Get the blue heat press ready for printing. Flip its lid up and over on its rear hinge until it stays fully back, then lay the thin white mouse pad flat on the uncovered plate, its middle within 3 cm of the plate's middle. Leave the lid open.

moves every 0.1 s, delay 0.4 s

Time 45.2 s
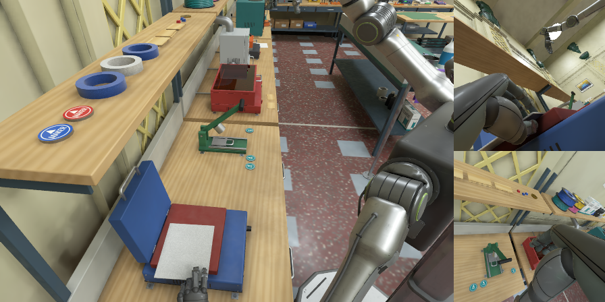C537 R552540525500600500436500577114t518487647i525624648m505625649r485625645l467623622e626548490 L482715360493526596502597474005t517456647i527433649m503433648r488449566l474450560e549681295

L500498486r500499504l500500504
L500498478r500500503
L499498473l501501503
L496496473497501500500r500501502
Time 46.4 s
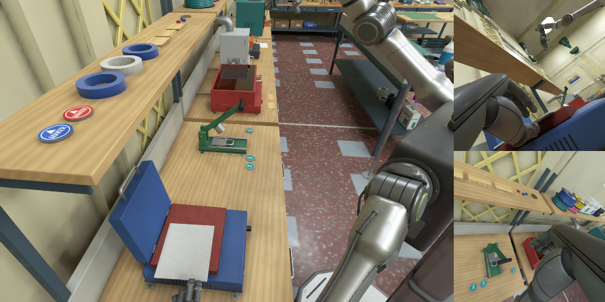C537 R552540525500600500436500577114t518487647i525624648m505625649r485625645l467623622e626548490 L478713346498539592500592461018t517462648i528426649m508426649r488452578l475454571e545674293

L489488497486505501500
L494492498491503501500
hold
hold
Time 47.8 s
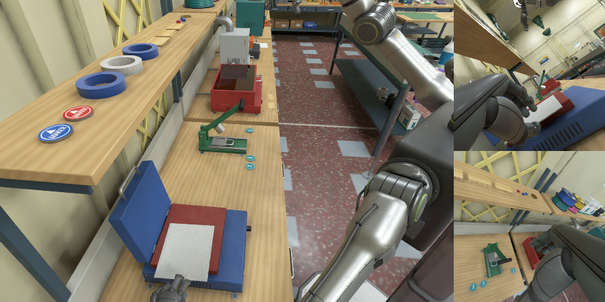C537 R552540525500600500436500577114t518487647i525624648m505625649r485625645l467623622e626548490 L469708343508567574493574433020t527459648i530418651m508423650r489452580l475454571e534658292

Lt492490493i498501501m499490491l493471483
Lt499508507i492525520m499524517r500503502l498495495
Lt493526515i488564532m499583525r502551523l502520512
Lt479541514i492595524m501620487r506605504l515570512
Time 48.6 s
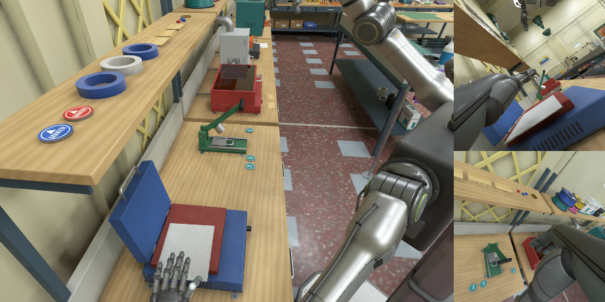C537 R552540525500600500436500577114t518487647i525624648m505625649r485625645l467623622e626548490 L469708343508567574493574433017t571390599i524359641m505350644r480346631l450364610e534658292

Lt465546490m500500494r500500493l501500494
L499500503499500500500t466547489i499505498l500500498
L493505507497500501500i498505498l500500499
L488509512495500501500t481549482m500500499
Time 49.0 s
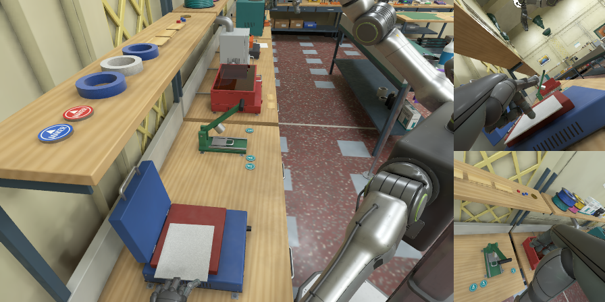C537 R552540525500600500436500577114t518487647i525624648m505625649r485625645l467623622e626548490 L469708343508567574493574433000t565398607i520435650m507448596r488451589l472454582e534658292

L484511516494500501500t490542492i497502499
L486509521494500501500t493516499i496495502
L492506525495500501500t496506498i498502500
L498502527t498503499
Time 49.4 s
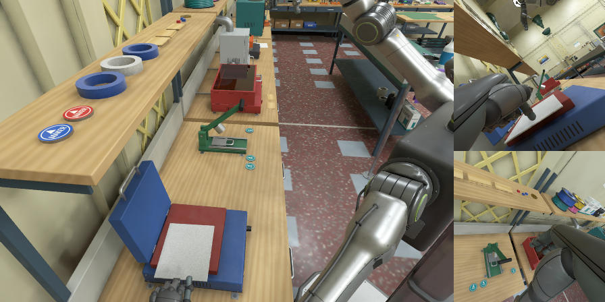C537 R553540525500600500436500577114t518487647i525624648m505625649r485625645l467623622e626548490 L469708344508568573493573433000t539405604i520440649m507448589r488452579l473454571e533658293

L503499528t497501499i499504499
L506497529
L507498530i499499500
L506499530t499500500
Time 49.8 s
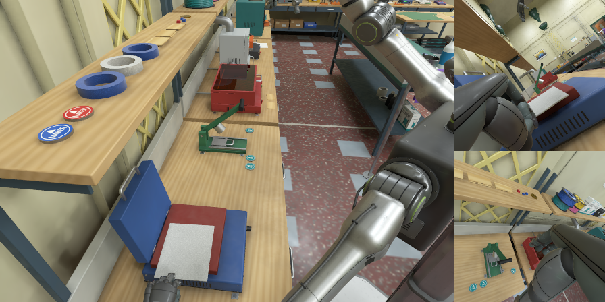C537 R552540525500600500436500577114t518487647i525624648m505625649r485625645l467623622e626548490 L463713350507572569492569428000t530447597i520438650m507448589r488452579l474454571e529661300

L505500529i499500500
L505502527t499499500i499495502
R502501500 L505504525t499499500
L504501517i498493502
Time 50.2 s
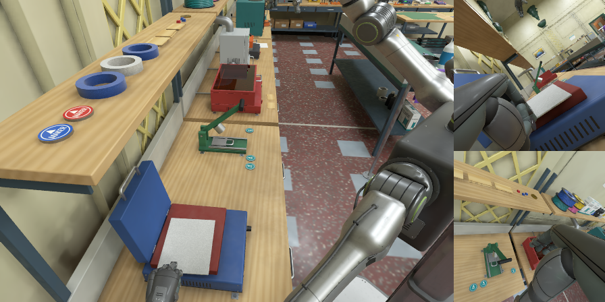C537 R553540525500600500436500577114t518487647i525624648m505625649r485625645l467623622e626548490 L463712359507573567492568427000t527448596i521444648m507448589r488452579l474454571e530661299

L503495502i499495502
L504484486
L507470473i499497501
R505498497 L512460465i500499500
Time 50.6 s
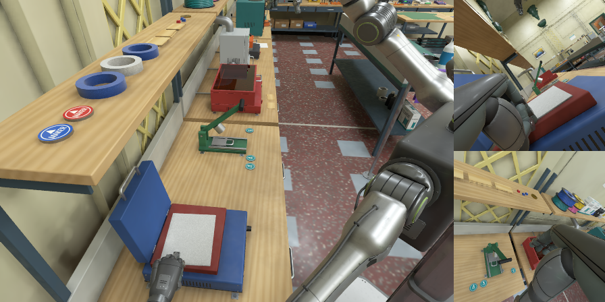C537 R553540524500600500436500577114t518487647i525624648m505625649r485625645l467623622e626548490 L464712367507573567492568427000t526448596i521447647m507448589r488452579l474454571e530662299

L517453462
L520450463i500501500
L520450465i500501500
R503501501 L519452468
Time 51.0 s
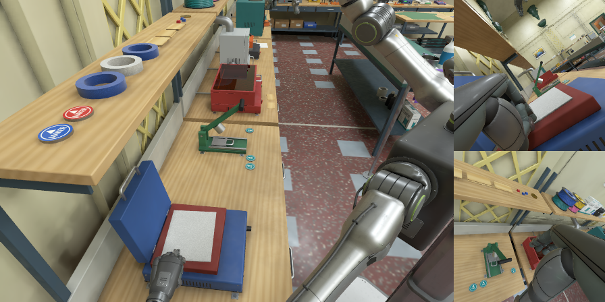C537 R552540525500600500436500577114t518487647i525624648m505625649r485625645l467623622e626548490 L465708366507573567492568427000t525447596i520443648m507448589r488452579l474454571e531658295

L518457471
L515465477
L510478486
L506489493
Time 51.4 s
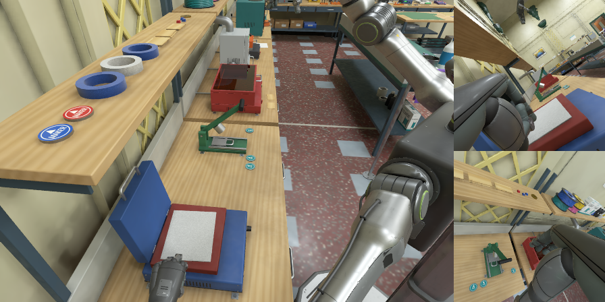C537 R553540525500600500436500577114t518487647i525624648m505625649r485625645l467623622e626548490 L471693353506574567492568427000t525447596i520443648m507448589r488452579l474454571e535637283

hold
hold
L502498500
hold
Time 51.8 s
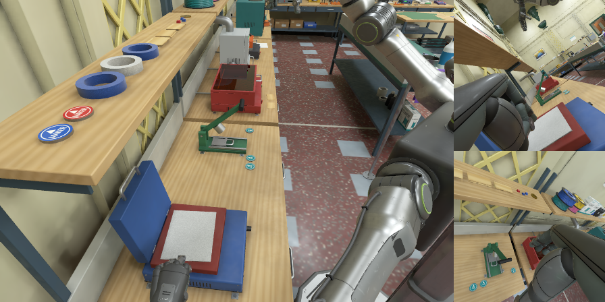C537 R553540525500600500436500577114t518487647i525624648m505625649r485625645l467623622e626548490 L475681345507574567492568427000t525447596i520443648m507448589r488452579l474454571e536617279

hold
L503497500
L504497500
hold
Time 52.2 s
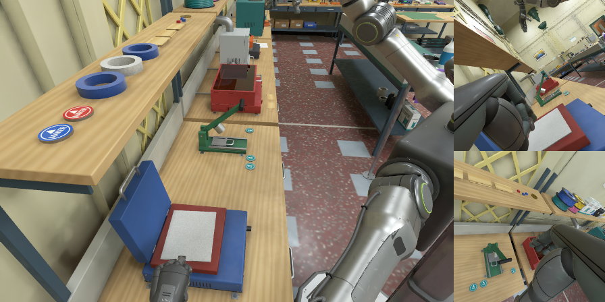C537 R552540525500600500436500577114t518487647i525624648m505625649r485625645l467623622e626548490 L475681345507573568492568427000t525447596i520443648m507448589r488452579l474454571e536616279

hold
hold
Li500499500
Lt499500506i499493502m500500502
Lt498505527i498475505m499497520r500502511l500501503
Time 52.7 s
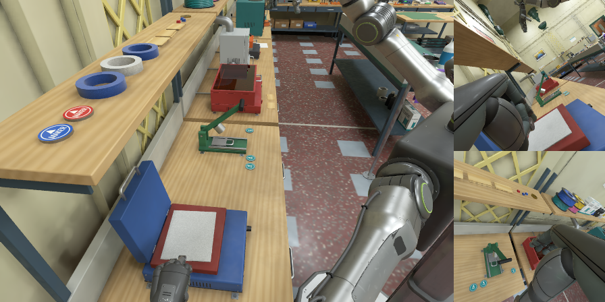C537 R552540525500600500436500577114t518487647i525624648m505625649r485625645l467623622e626548490 L476680345507573568492568427000t525447596i520443648m507448589r488452579l474454571e536616279

Lt495528548i500455505m498474547r499494538l501504524
Lt494556545i504441499m498449553r497456563l497479552
Lt495559525i504459497m499438539r498424553l492437551
Lt498537506i503473495m500455515r499430526l491422526
Lt499516498i503487497m500476502r497468505l496444500
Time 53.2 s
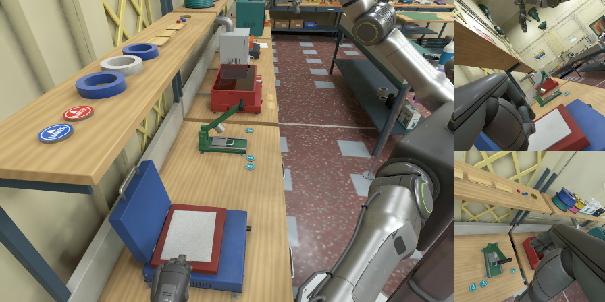C537 R552540525500600500436500577114t518487647i525624648m505625649r485625645l467623622e626548490 L476680345507573568492568427000t524448612i519431651m507448601r488454585l474455573e536616279

Lt500506498m500488499r499487498l500479494
Lm500493500l501493496
hold
Lt500501500i500499500
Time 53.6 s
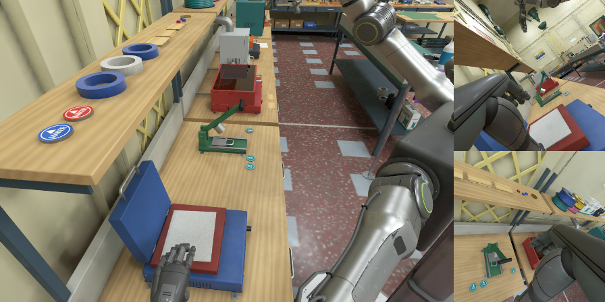C537 R552540525500600500436500577114t518487647i525624648m505625649r485625645l467623622e626548490 L476680345507573568492568427102t518507648i523386651m505388650r486387647l467401630e536616279

hold
hold
Ll499496498
hold
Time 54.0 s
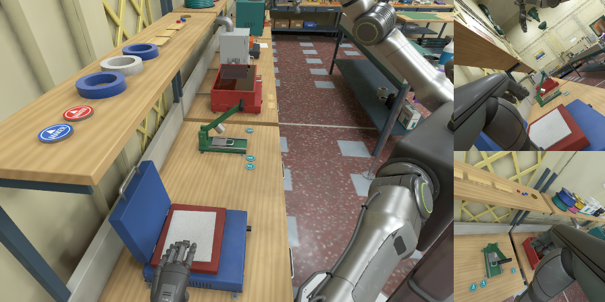C537 R552540525500600500436500577114t518487647i525624648m505625649r485625645l467623622e626548490 L476680345507573568492568427114t518513646i525376648m505376649r485375645l467381624e536616279

hold
hold
hold
hold
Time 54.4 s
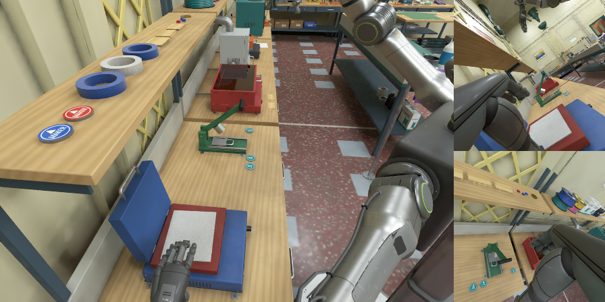C537 R552540525500600500436500577114t518487647i525624648m505625649r485625645l467623622e626548490 L476680345507573568492568427114t518513647i525377649m505376649r485375645l467379624e536616279

hold
hold
hold
hold
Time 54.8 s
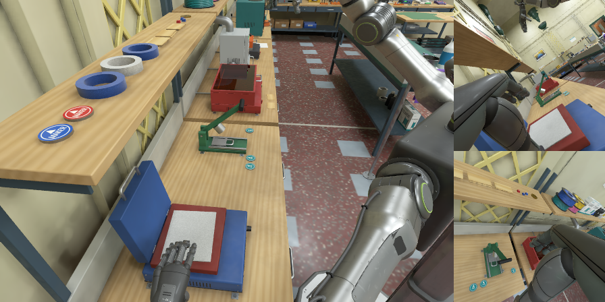C537 R552540525500600500436500577114t518487647i525624648m505625649r485625645l467623622e626548490 L476680345507573568492568427114t518513647i525377649m505376649r485375645l467377622e536616279

hold
hold
hold
hold
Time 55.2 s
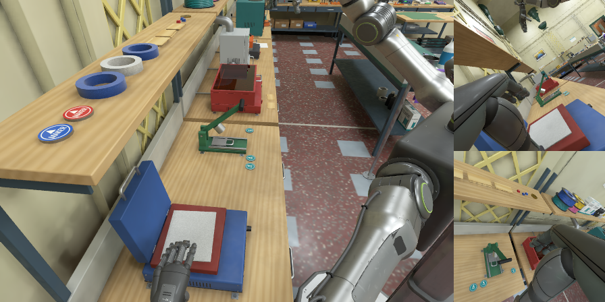C537 R552540525500600500436500577114t518487647i525624648m505625649r485625645l467623622e626548490 L476680345507573568492568427114t518513647i525377649m505376649r485375645l467377622e536616279

done
